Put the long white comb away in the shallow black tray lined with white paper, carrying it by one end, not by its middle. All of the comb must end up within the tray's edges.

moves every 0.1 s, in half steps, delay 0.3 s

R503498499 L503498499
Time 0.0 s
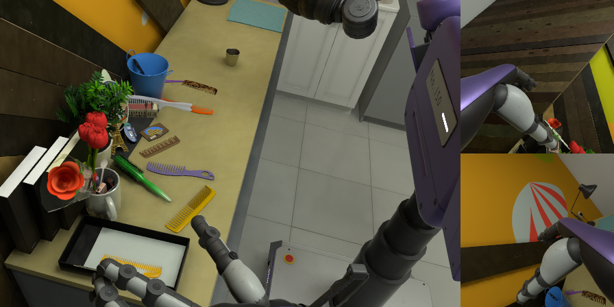C545 R513595514401512496495489599168t526482716i537682718m507683719r478684713l451681680e619527570 L493639338425493566561533572168t526518716i537318718m507317719r478316713l451319680e658740302

hold
Li502500500m501500500r500518502l500504502
Li503500500m502500500r501572489l503539511
Li504500500m503500500r503602448l510593492
Lm503500500r504584408l513604443
Lr503536421l508564421
Lr501506460l502516440
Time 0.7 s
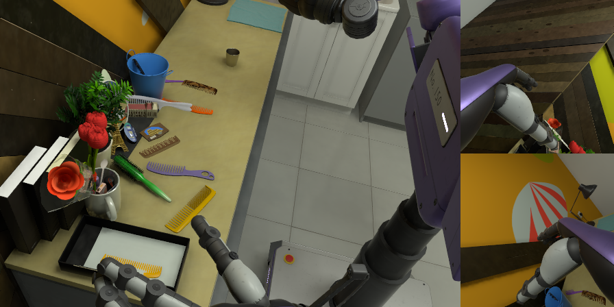C545 R513595514401512496495489599168t526482716i537682718m507683719r478684713l451681680e619527570 L493639338425493566561533572168t526518716i539318718m508317719r478370709l453347690e658740302

Ll500499479
Lt500499500i500502501m500501500r501500497l501498491
L502500508496502503500t500491502i500512501m500509500
L503504524491504504500t500486502i500514501m500512500
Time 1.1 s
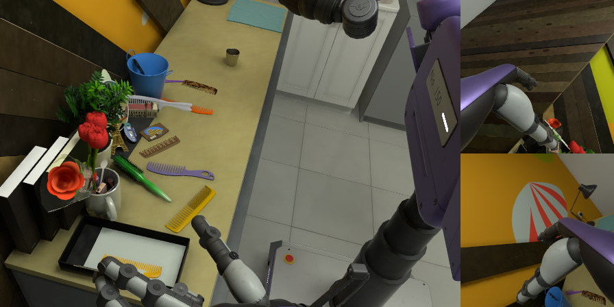C545 R513595514401512496495489599168t526482716i537682718m507683719r478684713l451681680e619527570 L493639338425493566561533572168t526519716i541318718m511317719r482430618l462434610e658740302

L504508543483508507500t500486501i500511500m500512500
L505512562475512509500t500492500i500510499m500512500
L506512572469514511500i500511500m500512500
L506512576467514510500i500511500m500512500
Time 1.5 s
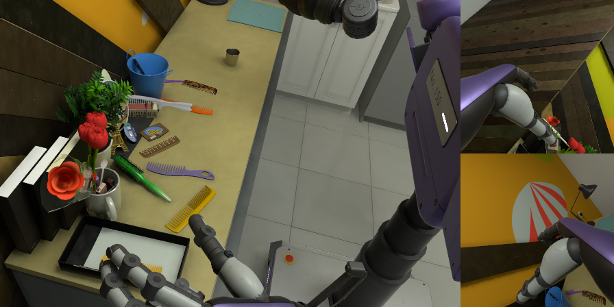C545 R513595514401512496495489599168t526482716i537682718m507683719r478684713l451681680e619527570 L493640342427495568561538569153t526509718i541331720m511327719r483430616l463432605e659739300

L507512579467516510500t500497498i501512500m500512500
L507512579467516510500t500490500i500511500m500512500
L507512579467516510500t500488500i500512500m500512500
L509512580467516510500t500489500i500512500m500512500e423440415
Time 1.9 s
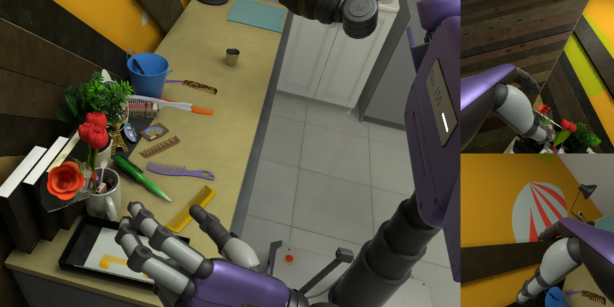C545 R513595514401512496495489599168t526482716i537682718m507683719r478684713l451681680e619527570 L494643358433506574563557553133t526503718i541345720m511342719r483430616l463432605e657733287

L508512582467518507500t500490500i500512500m500512500e413434416
L508510582466518509500t500489500i500512500m500512500e405434428
L508508582467516510500t500489500i500512500m500512500e398430433
L508512582467516510500t500489500i500510500m500512500e392426439
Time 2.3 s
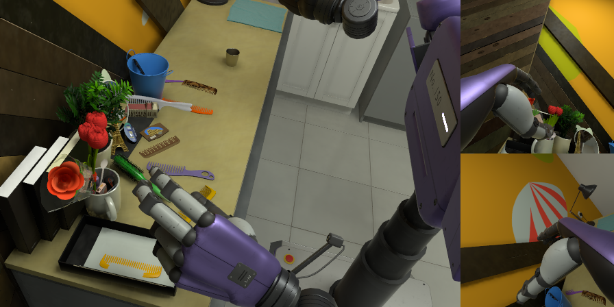C545 R513595515401512496495489599168t526482716i537682718m507683719r478684713l451681680e619527570 L495648376440520577562572530103t526489718i541361719m511358719r483430616l463432605e648724272

L510512583467516510500t500489500i500505500m500505500
L509510580467518510500t500489500i500503500m500504500
L509510580467518510500t500489500e383438480
L510510578467516510500t500499500m500501500e390462506
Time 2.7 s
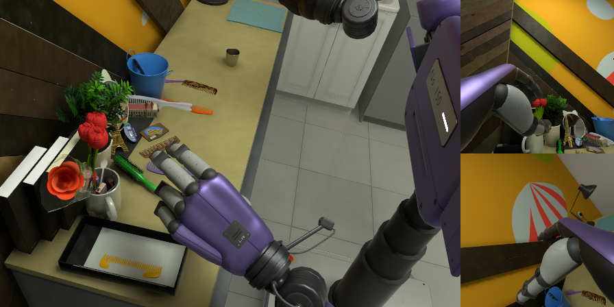C545 R513595514401512496495489599168t526482716i537682718m507683719r478684713l451681680e618527570 L496652394446535577559581505074t526475718i541375720m511374719r483430616l463432605e631712260

L512510579470516509500t501490498i500506499m500506498r500500497l500499497e393480528
L511506581470516509500t500495500i500499500m500501500r499500500l500500499e396492544
L511508584472518510500t500490499i500503499m500503499r500500498l501500498e400504562
L512508586471518512500t499502501i500497501m500498501r500500502l501500501e403516582
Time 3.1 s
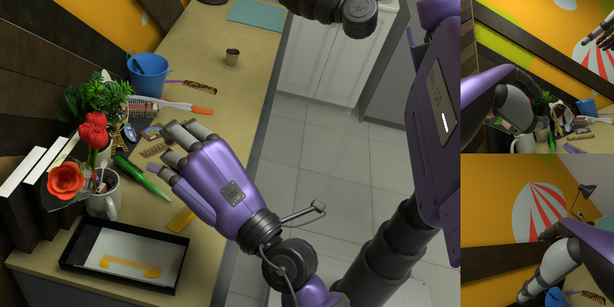C545 R513595514401512496495489599168t526482716i537682718m507683719r478684713l451681680e618528570 L497656412451550571552582478062t526465718i541377719m511376719r483430616l463432605e610701256

L511510588471518512500t499501500i500498500e407528600
L511508593471518512500e406520606
L512510595472516510500e402492592
L513508594471516512500e400470582
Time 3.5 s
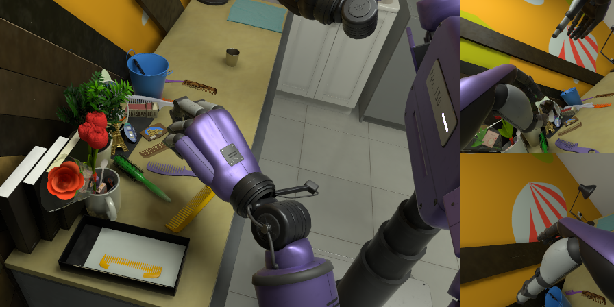C545 R513595514401512496495489599168t526482716i537682718m507683719r478684713l451681680e618527570 L498660429454563563543577454054t526459717i541379719m511378719r483430615l463432603e590703269

L513510594471516512500
L513510594472518510500
L512512595470518509500
L512510595469518511500
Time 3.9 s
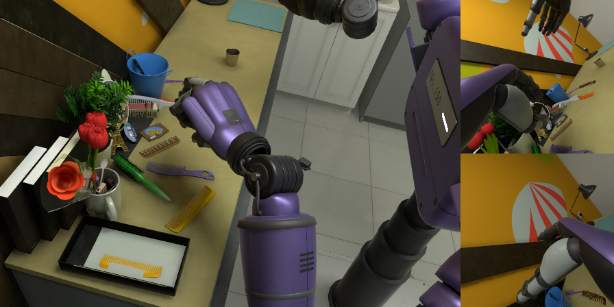C545 R513595515401512496495489599168t526482716i537682718m507683719r478684713l451681680e618527569 L500664448455573551531566432056t526459717i541377719m511378719r483430616l463431604e569702289

L514512596471516512500
R504498500 L514512596472516510500
L513516598472516510500
L508522602474516511500
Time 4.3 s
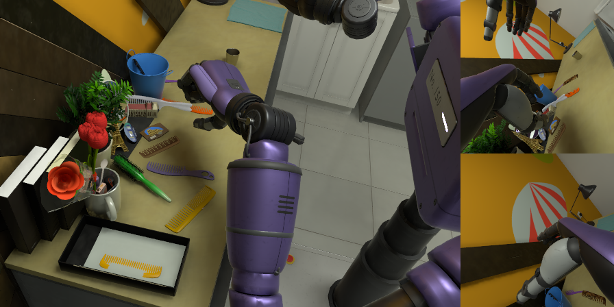C545 R513595515401512496495489599168t526482716i537682718m507683719r478684713l451681680e618527569 L501668467454581536518548414056t526459717i541377719m511378719r483430616l463431604e549691309

L504532602476516510500
L498538592483512507500
L496536575490510506500
L497528551498508504500
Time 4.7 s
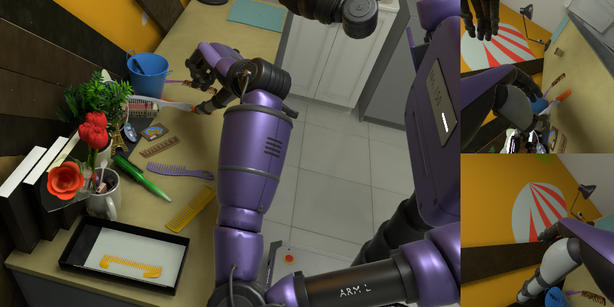C545 R513595515401512496495489599168t526482716i537682718m507683719r478684713l451681680e619527570 L501674488452585521506527404056t526459717i541377719m511378719r483430616l463431604e536678332

L500514530503504504500
L503506511
L505500503
hold
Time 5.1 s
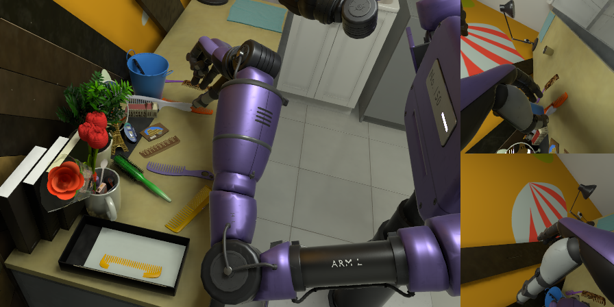C545 R513595515401512496495489599168t526482716i537682718m507683719r478684713l451681680e619527570 L499681501450586514501517401056t526459717i541377719m511377719r483430616l463431604e532673349

hold
hold
hold
L504496500
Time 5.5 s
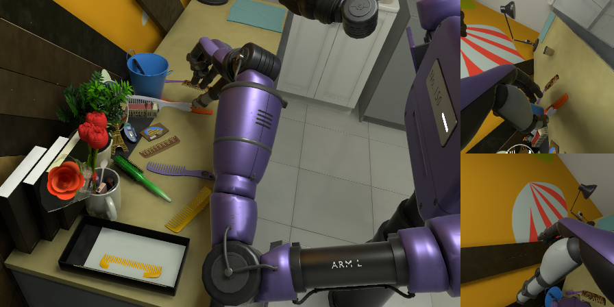C545 R513595515401512496495489599168t526482716i537682718m507683719r478684713l451681680e619527570 L500682502450585516500519402056t526459717i541377719m511378719r483430616l463431604e533674349

L506496501
hold
hold
hold
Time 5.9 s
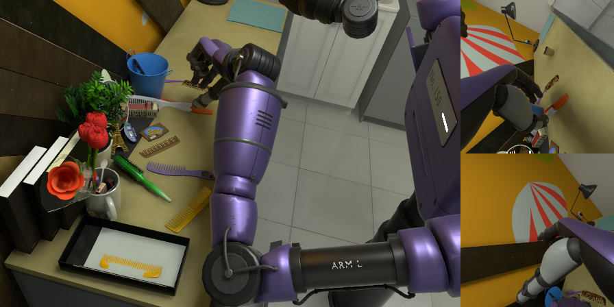C545 R513595515401512496495489599168t526482716i537682718m507683719r478684713l451681680e619527570 L500682502450585517500519402056t526459717i541377719m511378719r483430616l463431604e533674349

L495510502t500498500i500501500m500502500
L488524505t500489500i500510500m500511500
L480540507t500489500i500511500m500512500
L475544509t500489500i500511500m500505500
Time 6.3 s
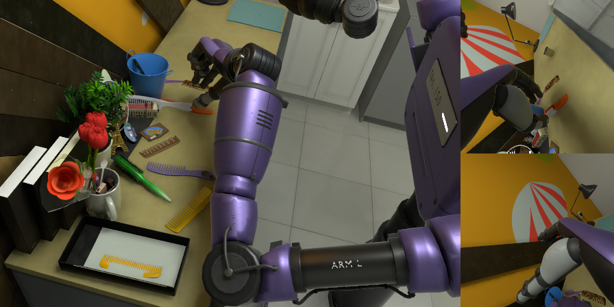C545 R513595515401512496495489599168t526482716i537682718m507683719r478684713l451681680e619527570 L500682502450585517500519402056t526459717i541377719m511378719r483430616l463431604e533674349

L476544510t500498500i500504500m500504500
L480538507502502501500t500498500i500503500
L485530506i500501500m500502500r500500499
L487524502502500501500t501491498i499504499m500504498r500499496l500500497
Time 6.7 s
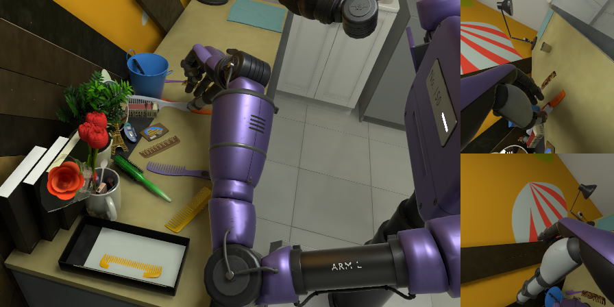C545 R513595515401512496495489599168t526482716i537682718m507683719r478684713l451681680e619527570 L495690504450585516500518402032t526447717i541389719m511388719r483430616l463431604e534677349

L491520504t500498500i500501500m500501500r499500500l501500500
L491518504t501494498i500503499m500504499r500500498l500500498
L496510503t500502501i500499501m500499501r500500502l500500502
Lt500503501i500499501
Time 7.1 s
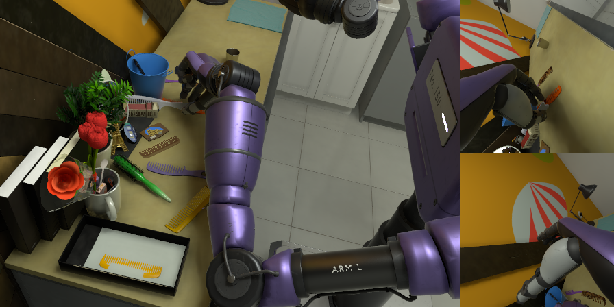C545 R513595515401512496495489599168t526482716i537682718m507683719r478684713l451681680e619527570 L491697505450585516499518402024t527442717i541392719m511392718r483429613l463431602e536680349

Lr500500502
Lt500498501i500504500m500503501
Lt500496500i500506499m500504500l501500500
Lt500495500i500506500m500505500
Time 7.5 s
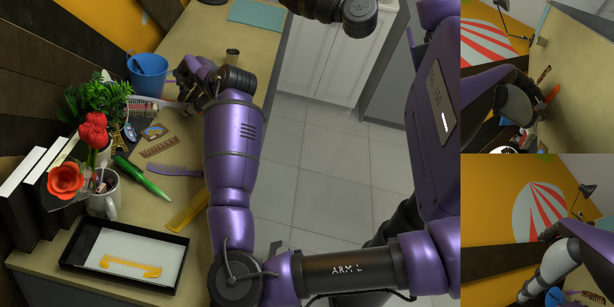C545 R513595515401512496495489599168t526482716i537682718m507683719r478684713l451681680e619527570 L490699506450585517499519402026t527444717i541391720m511392719r483430615l462431604e537681349

Lt499495500i500505500m500506500
Li500504500
Lt500496500i500506500m500505500
Lt500495500i500505500m500506500
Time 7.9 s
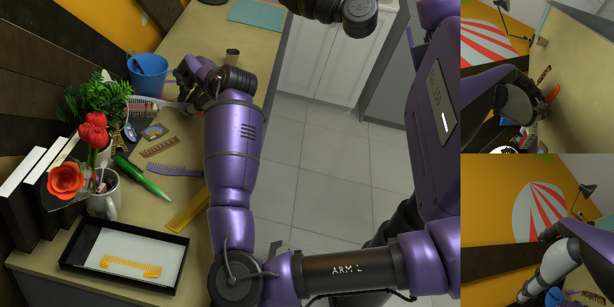C545 R513595515401512496495489599168t526482716i537682718m507683719r478684713l451681680e619527570 L490699506450585517499519402017t527440718i541397720m511396719r483430615l463431604e537681349

Lt500495500i500505500m500506500
Lt500498500i500506500m500501500
Lt500494498i500503499m500503498r500500499
Lt502481493i498508496m500508495r500499496l500499496
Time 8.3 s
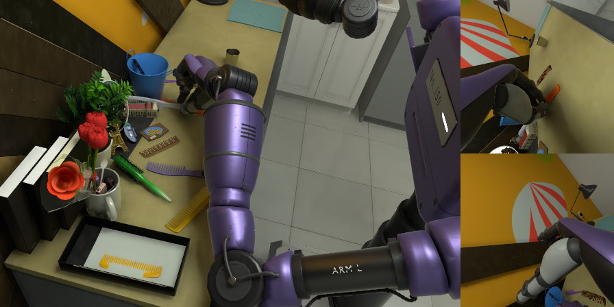C545 R513595515401512496495489599168t526482716i537682718m507683719r478684713l451681680e619527570 L490699506450585517499519402005t526435718i541404720m511403720r483430615l463431604e537681349

Lt503469488i497512494m499515492r500500495l501499495
Lt503470488i497513494r500500495
Lt502477492i498510496m499511495r500500495l501499496
Lt502479492r500499495l501499496
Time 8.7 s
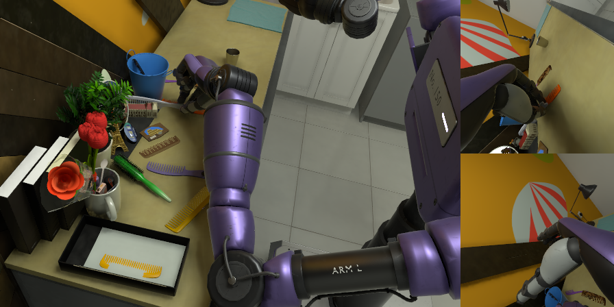C545 R513595515401512496495489599168t526482716i537682718m507683719r478684713l451681680e619527570 L490699506450585517499519402001t527432717i541406719m511405719r483429613l463431602e537681349

Lr500499495l501499496
Lr499499495l500499496
hold
Lr499499495l500499496
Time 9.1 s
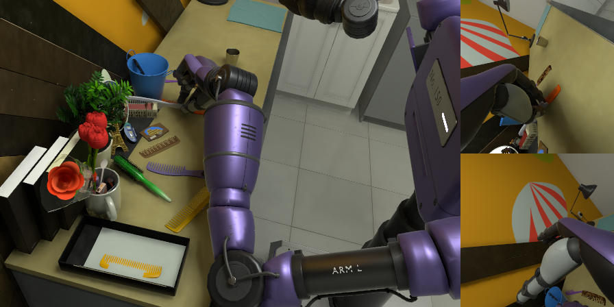C545 R513595515401512496495489599168t526482716i537682718m507683719r478684713l451681680e619527570 L490699506450585517499519402000t526432717i542406719m511405719r483429607l463429596e537681349

hold
L501500498r500498497l500499497
hold
Lr500497498
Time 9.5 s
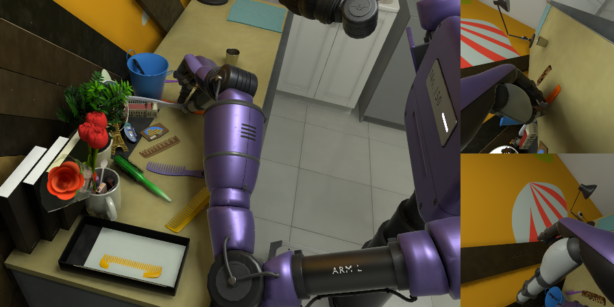C545 R513595515401512496495489599168t526482716i537682718m507683719r478684713l451681680e619527570 L490699506450585517499519402000t526432717i542406719m511405719r482428601l462428591e537681349

Lt503475491i497511496m499512495
Lt503472490i497513495m499514494r499498499
L505492498t504468488i496515494m499515493
L510478499
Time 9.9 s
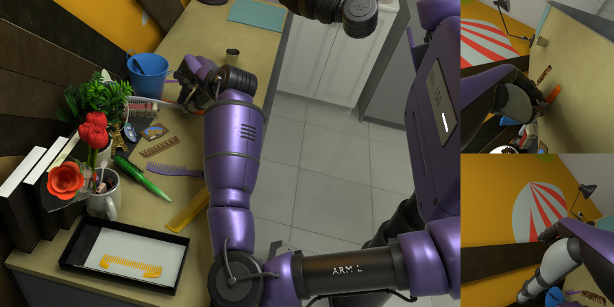C545 R513595515401512496495489599168t526482716i537682718m507683719r478684713l451681680e619527570 L490699506450585517499519402000t527432717i541406719m511405719r483426598l461427589e537681349

L516460500t503471489i497514495m499514493r500499499
L523446499
L531440494498500499500t503469488i497515494m498515493
L536438488
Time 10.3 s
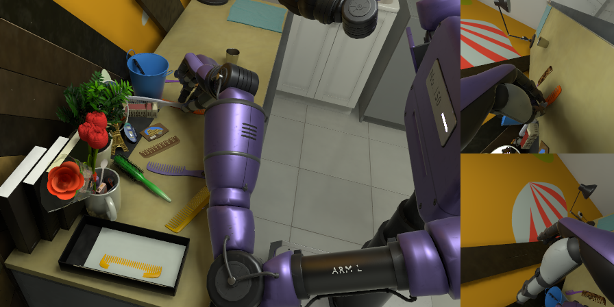C545 R513595515401512496495489599168t526482716i537682718m507683719r478684713l451681680e619527570 L491696505450585517499519402000t527431717i541406719m511405719r482425598l461427589e536681349

L534442487
L530456491
L519474494
hold
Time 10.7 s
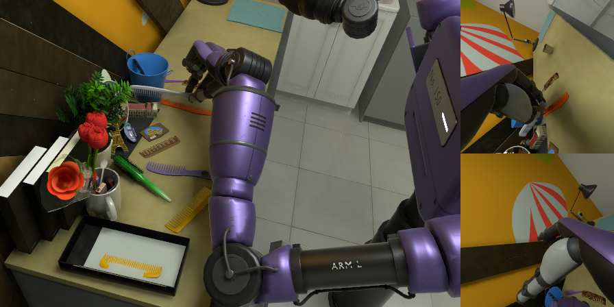C545 R513595515401512496495489599168t526482716i537682718m507683719r478684713l451681680e619527570 L497684504450585517499520402000t526432717i541406719m510406719r483425598l461427589e534676350

hold
Lt503471489i497513494m499513493
L504498500t502478492i498510496m500510495r499499499l500499499
Lt502479492
